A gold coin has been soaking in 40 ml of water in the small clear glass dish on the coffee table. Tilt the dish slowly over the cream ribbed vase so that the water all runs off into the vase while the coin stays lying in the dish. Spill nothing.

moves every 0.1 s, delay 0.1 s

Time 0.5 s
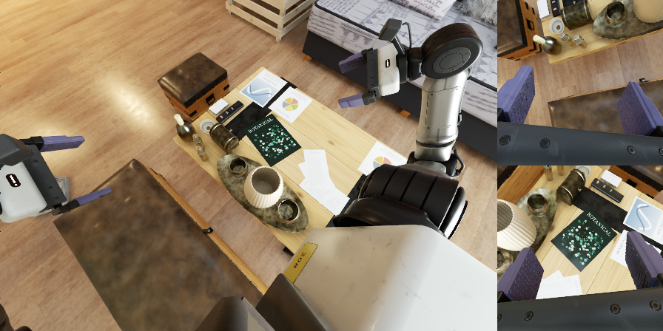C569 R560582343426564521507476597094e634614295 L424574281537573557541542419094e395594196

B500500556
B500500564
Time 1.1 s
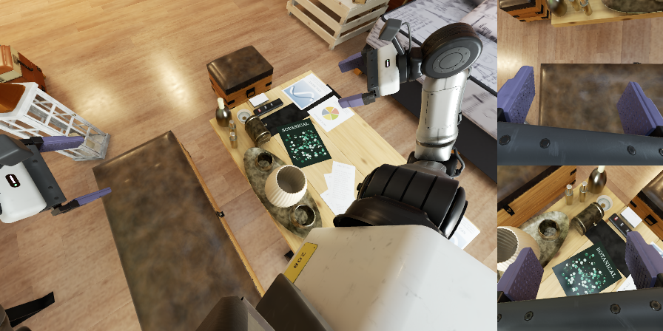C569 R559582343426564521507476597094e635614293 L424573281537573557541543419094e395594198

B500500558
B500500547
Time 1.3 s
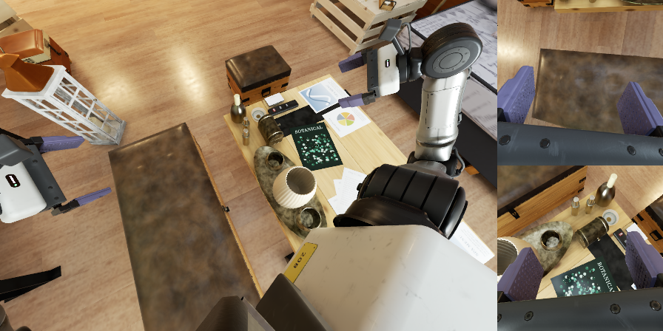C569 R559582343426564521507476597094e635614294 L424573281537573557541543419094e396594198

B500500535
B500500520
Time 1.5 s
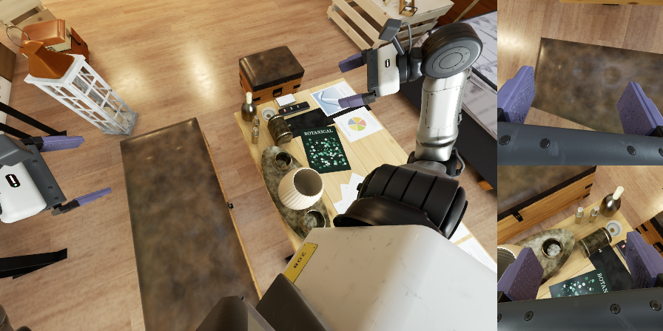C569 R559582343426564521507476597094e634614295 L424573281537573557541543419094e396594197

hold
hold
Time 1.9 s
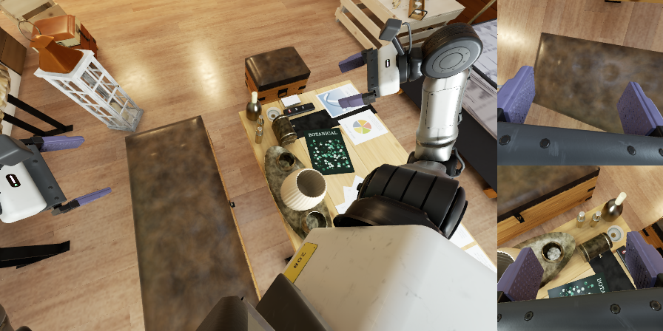C569 R559582343426564521507476597094e633614296 L424574281537573557541543419094e396594195

R494518516496501497460
R491525522495501496500
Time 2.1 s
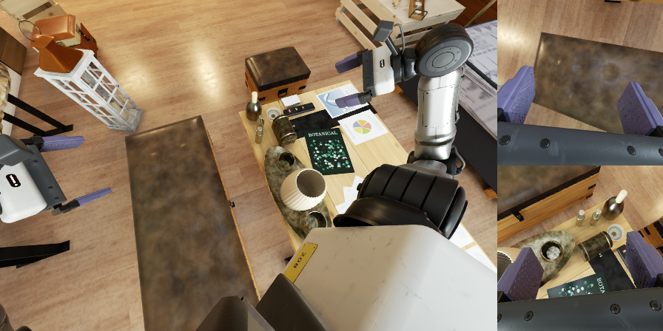C569 R558586347428566519507479598085e633613297 L424574281537573557541542419094e396594195

R490531528494502495460
R489535532493502495460
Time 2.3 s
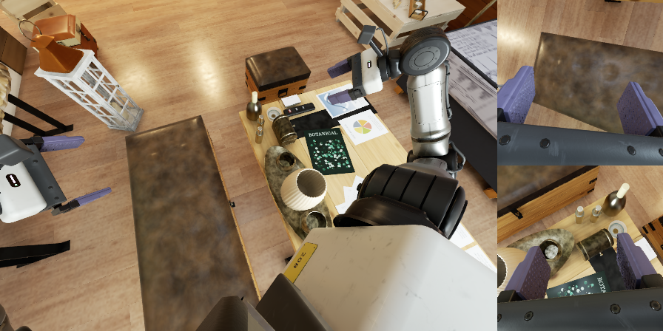C569 R556591351429569518507482598072e633612298 L424573281537573557541542419094e396594195

R488537534492502494463
R487537534492502494500
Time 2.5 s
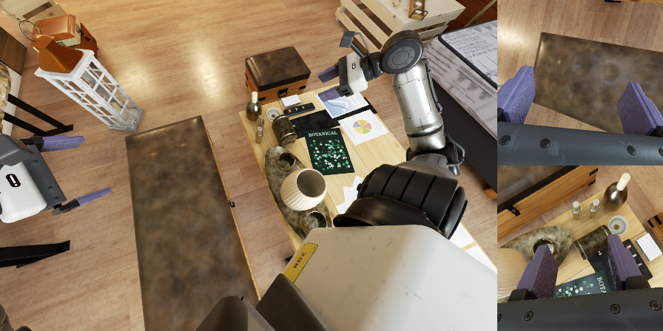C569 R554599358433572514508488599054e633611301 L424574281537573557541542419094e396594195

R487537534492502494500
R488537534492502494500
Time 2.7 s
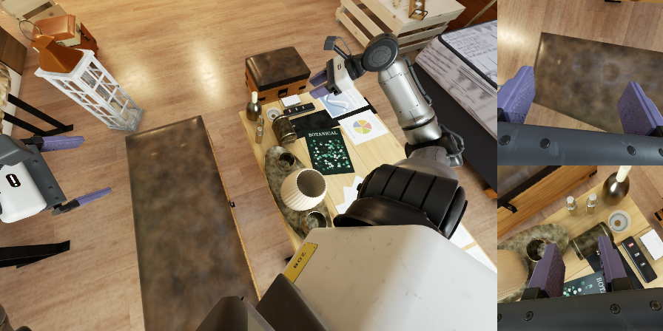C569 R551607366436576511509494599036e632608306 L424574281537573557541542419094e396594195

R488537534492502494500
R488536535493502494500
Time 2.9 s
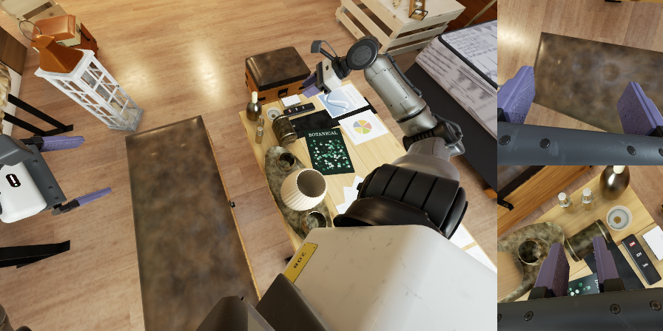C569 R547617375441580505510501600030e629602315 L424574281537573557540542419094e396594195

R487537535493502494500e486472534
R487535533492502494500e483467536
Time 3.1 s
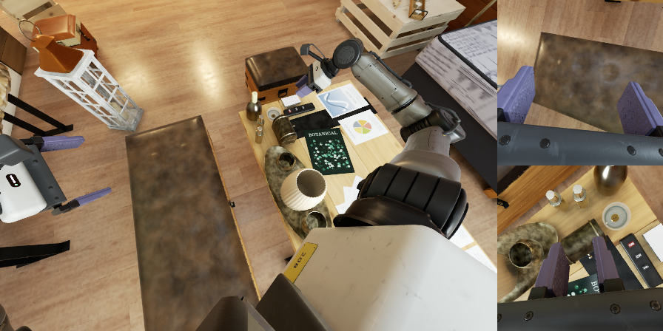C569 R545626382444583501511506599030e626596322 L424574281537573557541542419094e396594195

R491527526494502495500e484468531
R494519519496501497500e487472523
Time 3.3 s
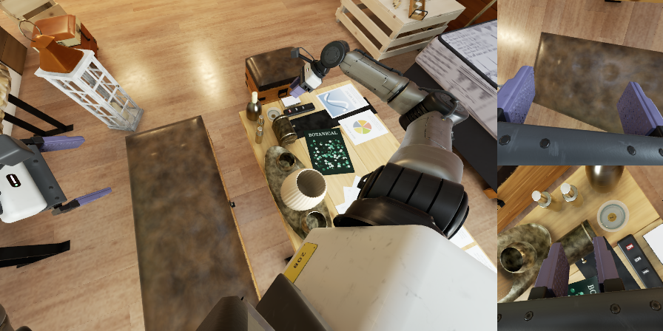C569 R543631387447585498512510599030e624593326 L424574281537573557540543419094e396594195

R495516514497501498500e487477519
R496514514497501497500e486488515
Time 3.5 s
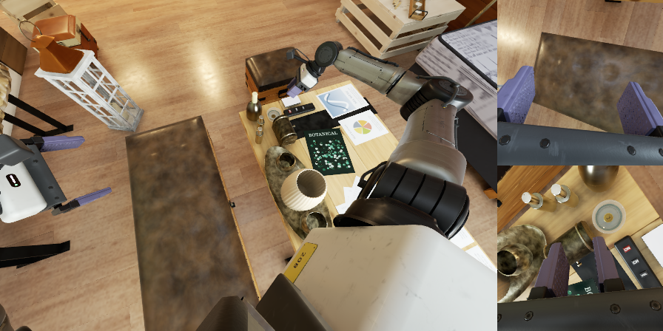C569 R542635390449586496513513598030e621587331 L424574281537573557540543419094e396594195

R496515515497501497500e483509511
R494518518497501497500e478531507
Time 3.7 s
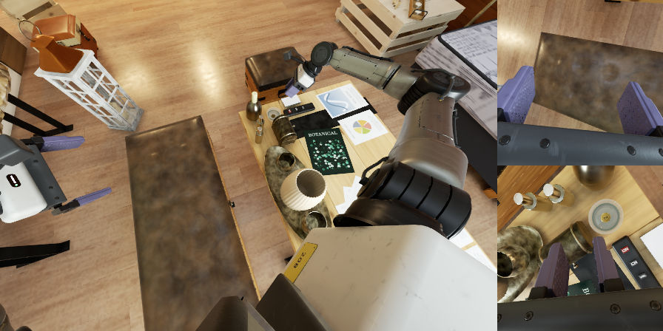C569 R541639395451587494514515598030e616586336 L424574281537573557541542419094e396594195

R492521519496501497500e471542506
R491522519495501497500e465541506
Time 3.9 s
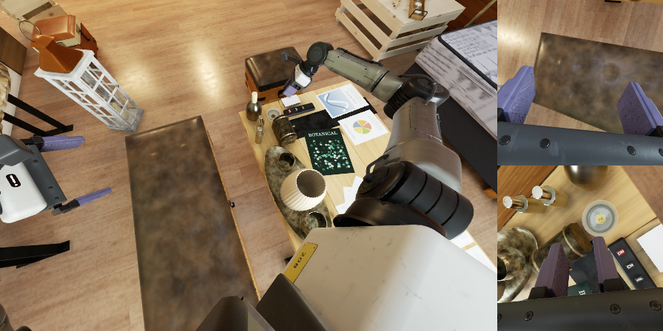C569 R540642398453588492515517597030e613590337 L424573281537573557540543419094e396594195

R490527522495501495500e457534510
R489534525494502494500
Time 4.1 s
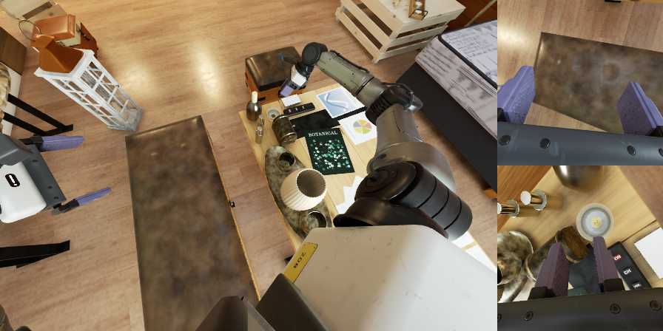C569 R537649403456589488517521596030e600602340 L424573281537573557541542419094e396594195

R490534522494502495500
R492530515495501496500
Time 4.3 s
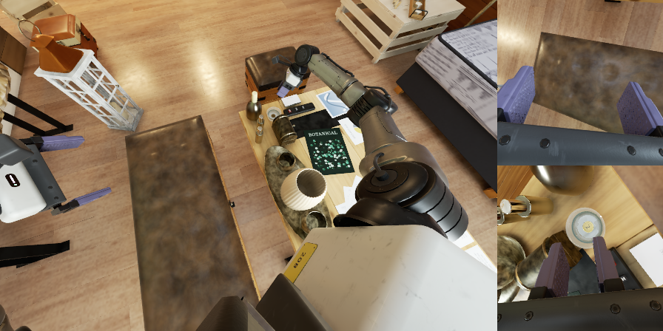C569 R535654407458590485518525595030e594605341 L424573281537573557541542419094e396594195

R496523507
R499516500499501498500
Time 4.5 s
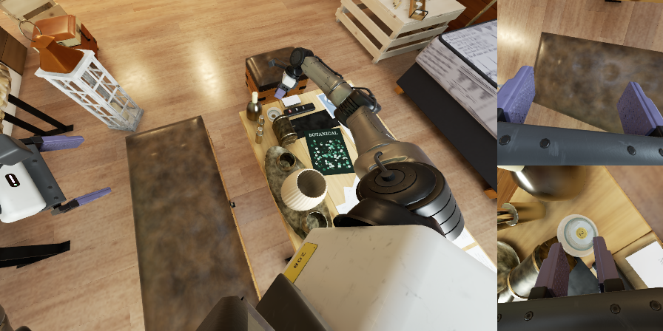C569 R534660410460590482519528594030e585607343 L424573281537573557540543419094e396594195

R502509498
hold
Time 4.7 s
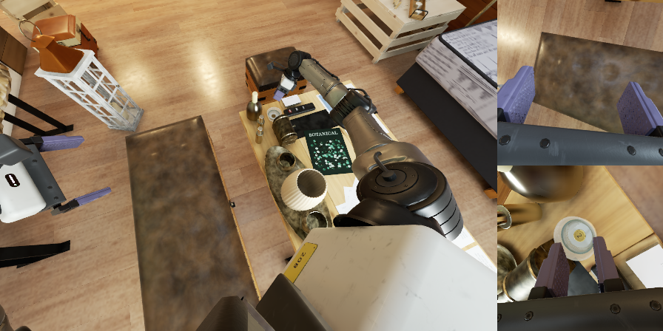C569 R533663410461590482520528594030e582608344 L424573281537573557540542419094e396594195

hold
hold
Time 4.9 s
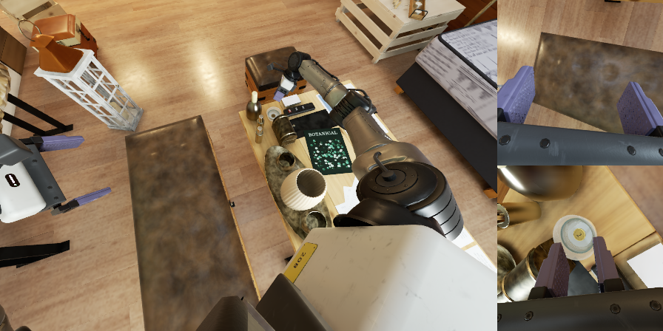C569 R534663410461590482520528594030e582608344 L424573281537573557541542419094e396594195

R500500501
hold
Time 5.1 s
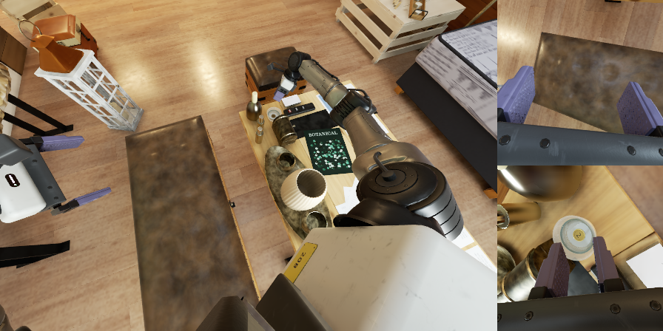C569 R534663410461590482520527594030e582608343 L424573281537573557540543419094e396594195

R500502500
R500505500
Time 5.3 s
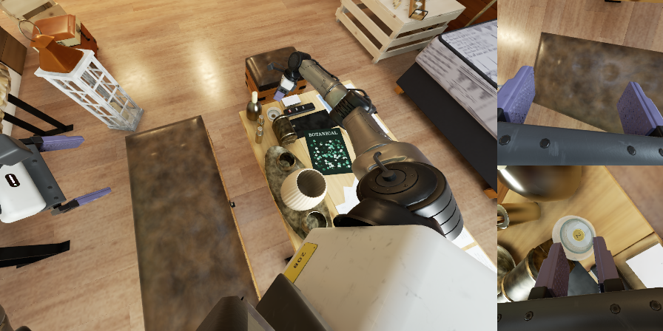C569 R534664410461590482520527594030e582608344 L424573281537573557541542419094e396594195

R500509500
R500515500
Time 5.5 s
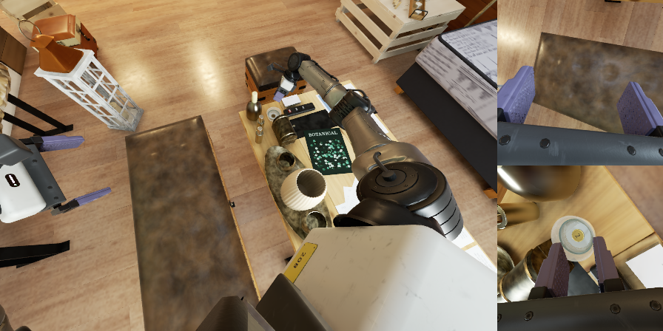C569 R534665410461590482520527594030e582609344 L424573281537573557541542419094e396594195

R500520500
R500524500
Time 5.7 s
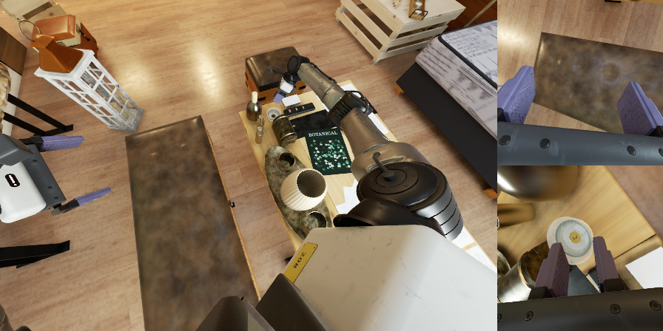C569 R534668410461590482520528594030e580610343 L424573281537573557541543419094e396594195

R500525500500501500500
R500524499
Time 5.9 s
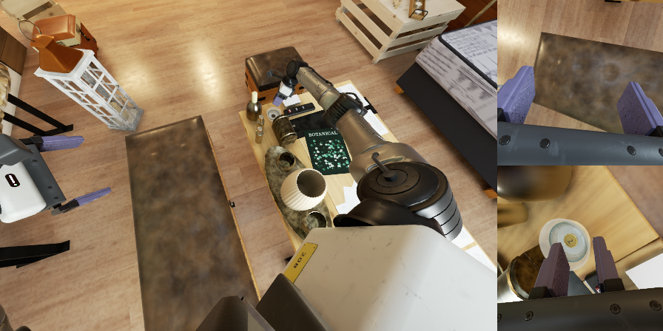C569 R534675410461590482521528594030e575612343 L424573281537573557541542419094e396594195

R500521498
R500517497
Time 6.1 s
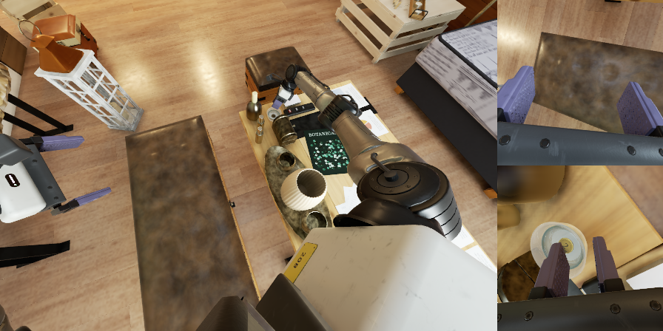C569 R534680410461590482521528594030e573613343 L424573281537573557541543419094e396594195

R499512497
R500508498
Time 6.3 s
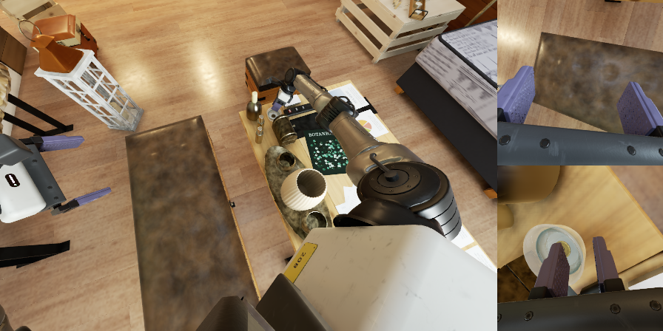C569 R534683409461590482521528594030e571614343 L424573281537573557541543419094e396594195

R500505499
hold
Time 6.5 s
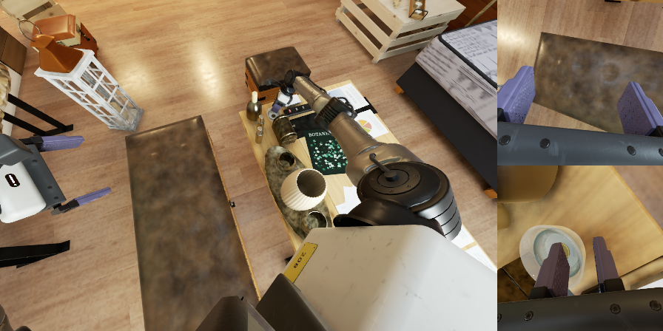C569 R534684409461590482521528594030e571614343 L424573281537573557540542419094e396594195

hold
R500500500500500500470
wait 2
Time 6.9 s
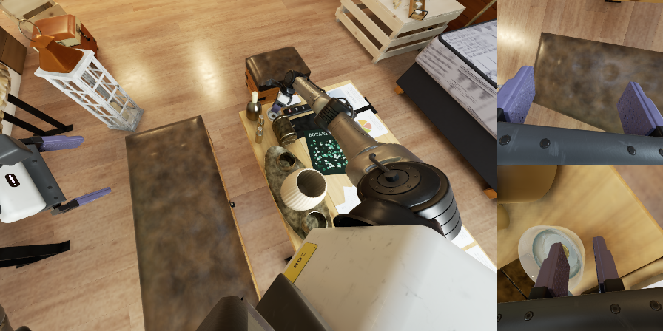C569 R534684409461590482521528594030e571614342 L424573281537573557541543419094e396594195

hold
hold
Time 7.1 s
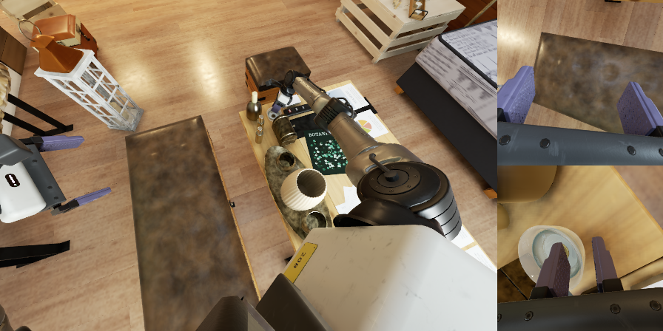C569 R534684409461590482521528594019e571614342 L424573281537573557541542419094e396594195

hold
hold
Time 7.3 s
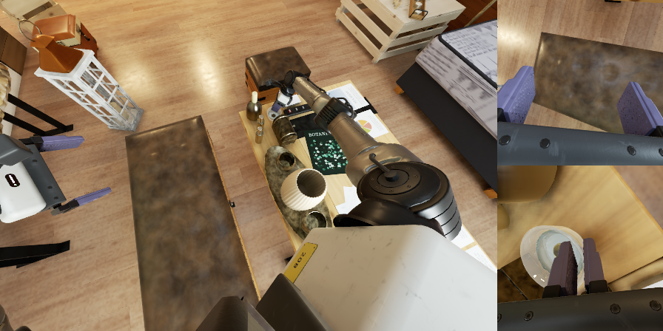C569 R534684409461590482521528594011e571614342 L424573281537573557541543419094e396594195

hold
hold
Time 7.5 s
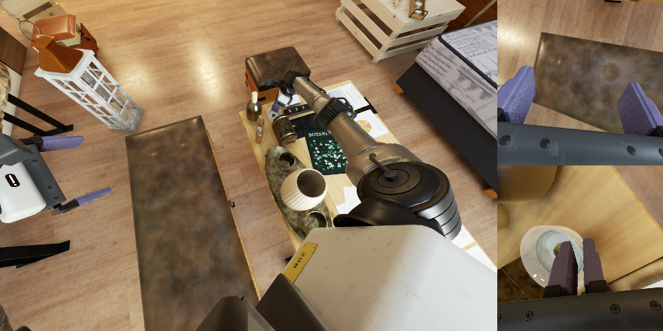C569 R534684409461590482521528594011e571614342 L424573281537573557541543419094e396594195

R500499500 L500499500
R500497500e501496500 L500496500e500496500
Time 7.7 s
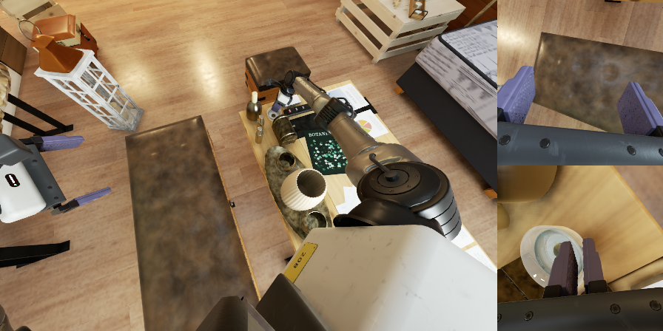C569 R534684409461590482521528594011e571614342 L424573281537573557541543419094e396594195

R500492500e500490500 L500492500e500492499
R500486501e499486500 L500488500e500488499
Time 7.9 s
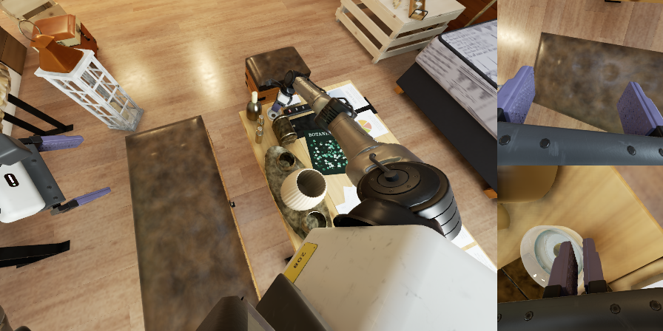C569 R534684408461590482521528594011e571614342 L424573281537573557541542419094e396594195

R500482501e500483500 L500484500e500484499
R500479500e502480500 L500480500e500480500
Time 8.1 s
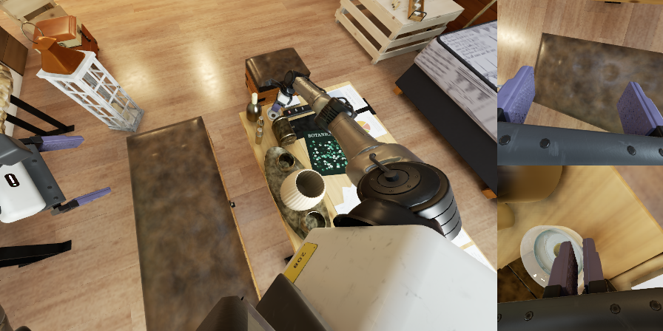C569 R534684409461590482521527594011e571613342 L424573281537573557541543419094e396593195

R500475500e504478500 L500475500e500477501
R500475500e504479500 L500475501e500477502
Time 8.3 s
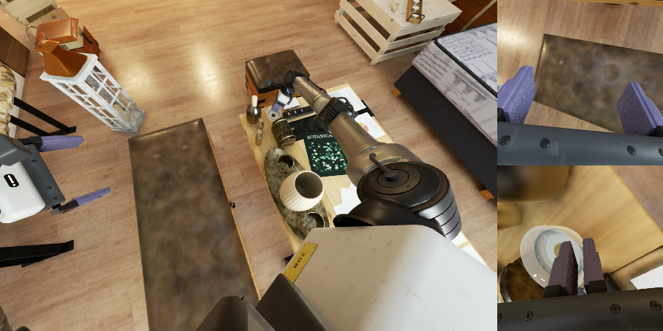C569 R533684409461590482521527594011e572614342 L424573281537573557541543419094e396594195

R501477500e502480500 L500478501e500479501
R500478500e501480500 L500479500e500479500
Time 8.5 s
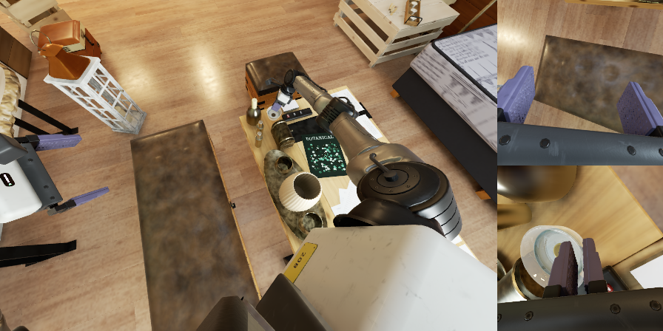C569 R533682409461590482521527594011e573614342 L424572281537573557541542419094e396593196

R500480500e499480500 L500480500e500480499
R500480500e499479500 L500480500e500480500
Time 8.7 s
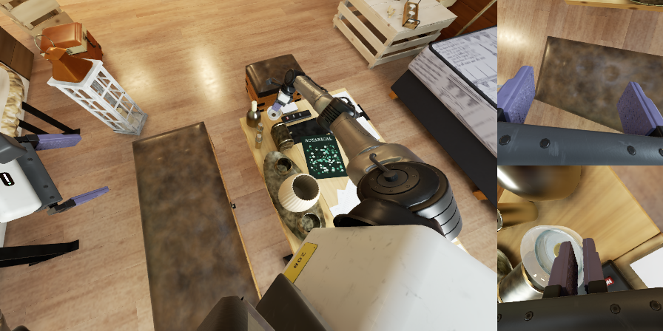C569 R534682409461590482521527594011e573614342 L424572281537573557541542419094e396593196

R499479500e500479500 L500479500e500479500
R500479501e500479500 L500480500e500480500
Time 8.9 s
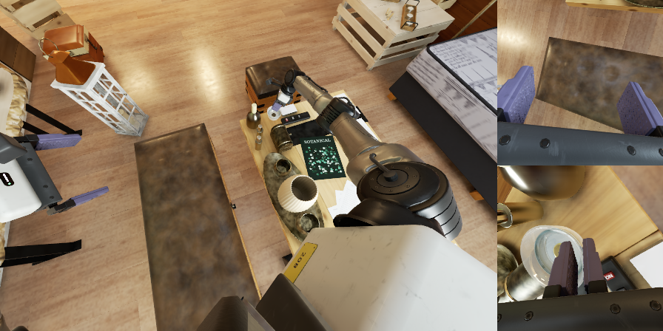C569 R534683408461590482521528594011e573614342 L424572281537573557541542419094e396593196

R500479500e500480500 L500479500e500480500
R500479500e500479500 L500480500e500480500
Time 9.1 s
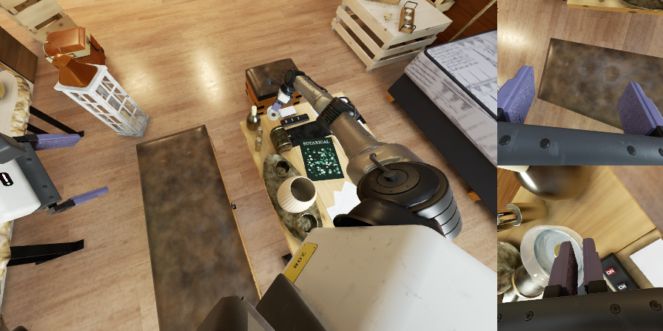C569 R534682409461590482521527594011e573614342 L424572281537573557541542419094e396593196

R500481500e499479500 L500480500e500480499
R500479500e500480500 L500480500e500480500
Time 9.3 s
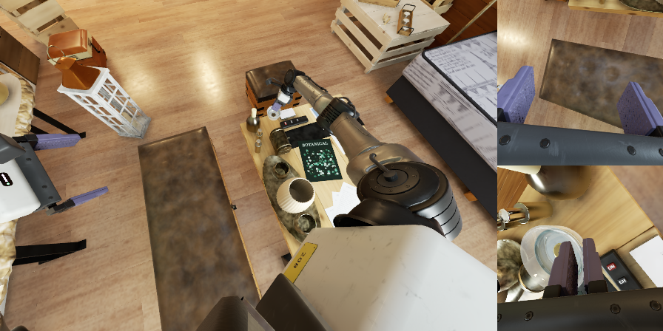C569 R533682408461590482521527594011e573614342 L424572281537573557541543419094e396593196

R500479500e500480500 L500480501e500480500
R501479500e500479500 L500479501e500479500
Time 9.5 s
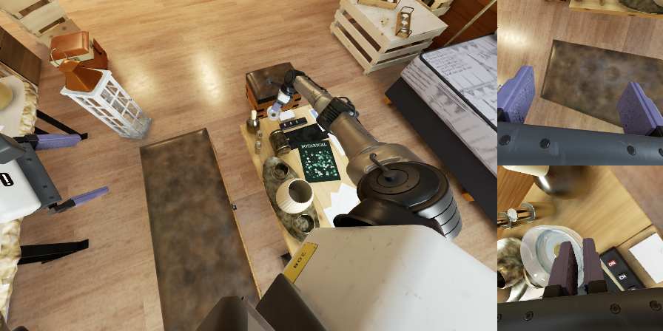C569 R533682409461590482521527594011e573614342 L424572281537573557541542419094e396593196

R500478501e500478500 L500479500e500479500
R500479500e499479500 L500480500e500480499
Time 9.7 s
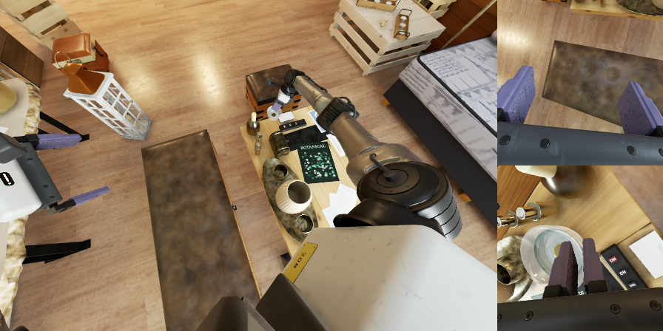C569 R534682409461590482521527594011e573614342 L424572281537573557541542419094e396593196

R500479500e500479500 L500479500e500479500
R500479500e500479500 L500479500e500479500
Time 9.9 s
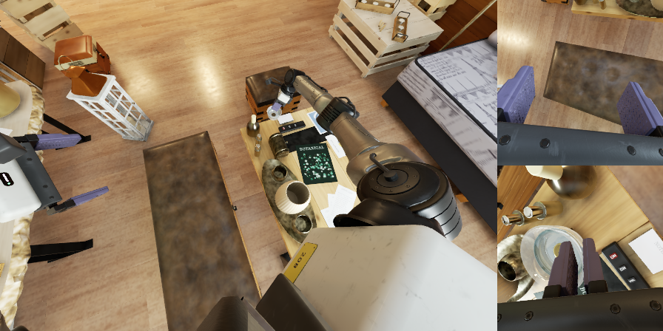C569 R534682409461590482521527594011e573614342 L424572281537573557541542419094e396593196

R500480501e499479500 L500480500e500480500
R500480500e500480500 L500480500e500480500
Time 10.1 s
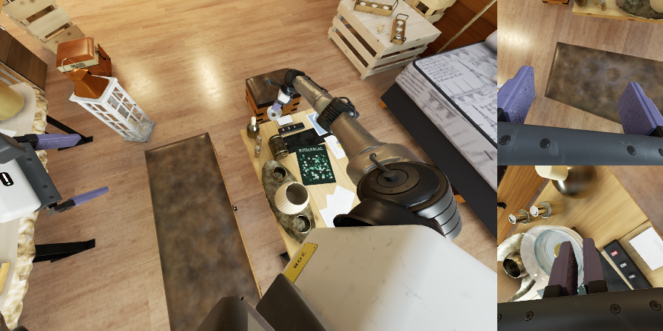C569 R534682409461590482521527594011e573613342 L424572281537573557541542419094e396592196

R500479500e501480500 L500479500e500480500
R500480500e500480500 L500481500e500481500
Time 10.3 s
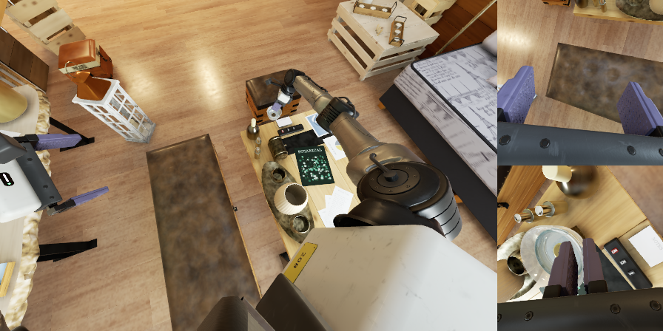C569 R533682409461590482521527594011e573614342 L424572281537573557541542419094e396593196

R500480500e499480500 L500481500e500481500
R500481500e498480500 L500482500e500481499
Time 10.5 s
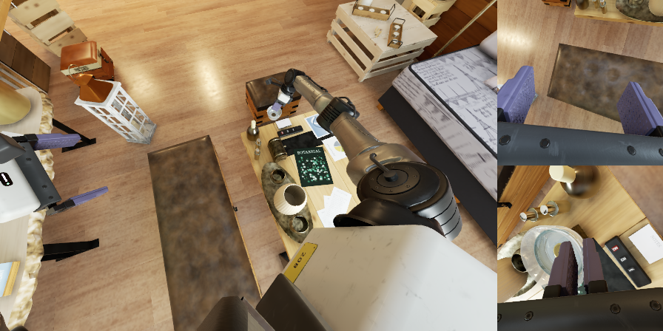C569 R533682409461590482521527594011e573613342 L424572281537573557541542419094e396592196

R500484500e495480500 L500484500e501482498
R500489500e495484500 L500489500e501487498
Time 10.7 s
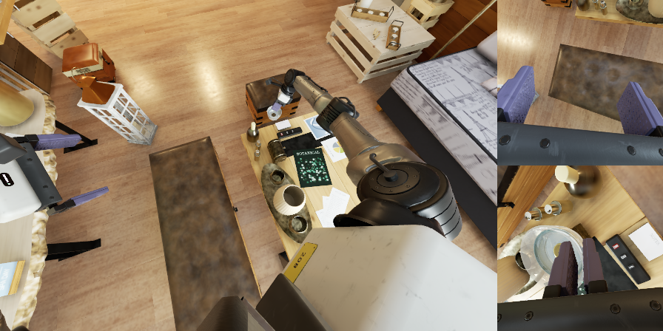C569 R534683409461590482521527594011e572613342 L424572281537573557541543419094e396592195

R500494500e497492500 L500494500e500493499
Re500498500
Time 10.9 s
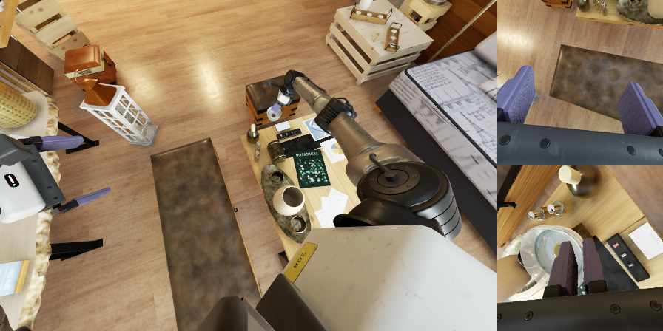C569 R534684409461590482521527594011e571614342 L424573281537573557540543419094e396594195

hold
hold
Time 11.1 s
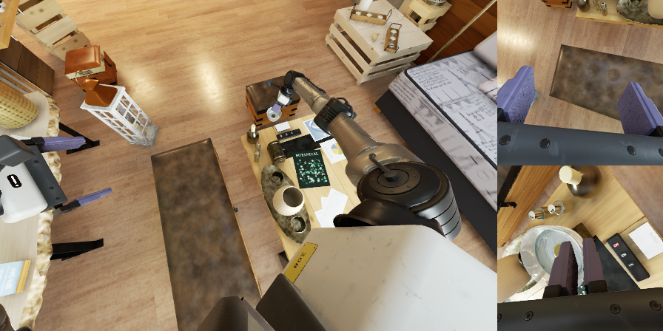C569 R533684408461590482521527594011e571614342 L424574281537573557540543419094e396594195

hold
hold
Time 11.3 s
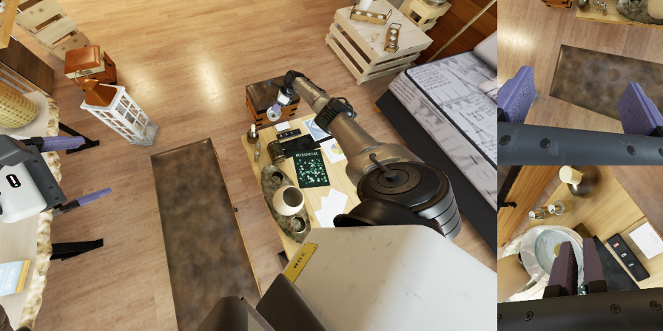C569 R533684408461590482521527594011e571614342 L424574281537573557541542419094e396594195

R501499496500499500500
R501500491500497501500
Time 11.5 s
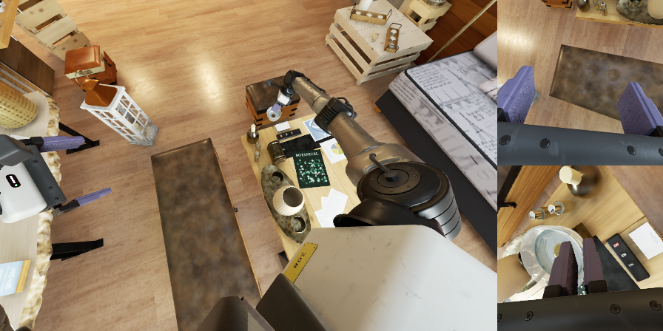C569 R533684409461590482521527594011e571614342 L424574281537573557541542419094e396594195

R502501483500495501500 L500500500
R502500475499492500500
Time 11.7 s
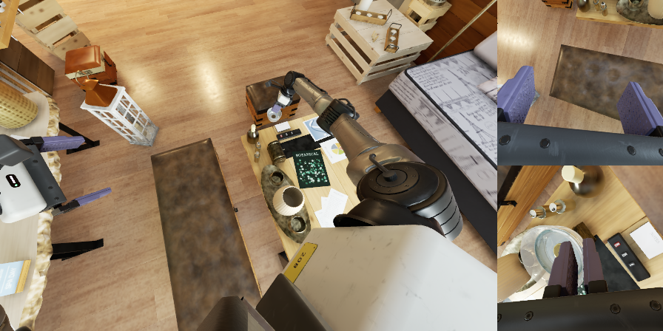C569 R534684407461590482519527594011e574615341 L424573281537573557540543419094e396594195

R502500466499489500500
R502501460500487500500
